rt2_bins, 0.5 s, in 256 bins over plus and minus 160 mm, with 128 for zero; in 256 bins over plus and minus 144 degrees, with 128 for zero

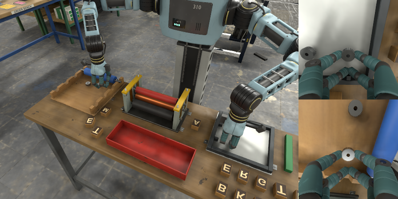R 448 -293 865, -1 0 -100, -98 -18 1, 19, tips 18 -17 131, 19 18 131, -19 6 127, -19 -5 127. L 492 323 845, 0 0 -100, 100 3 0, 19, tips 19 18 131, 19 -18 131, -19 -5 127, -19 6 127. Base. Camera 1025 273 1469, -65 -35 -67, -46 89 -1

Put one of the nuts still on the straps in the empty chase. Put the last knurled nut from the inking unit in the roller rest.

0 129 128 117 128 128 124 245 128 128 128 128 128 127 128 128 128 128 128 128 128 128 127 128 128 128 245 128 128 128 128 129 127 128 128 128 128 128 128 128 128 128
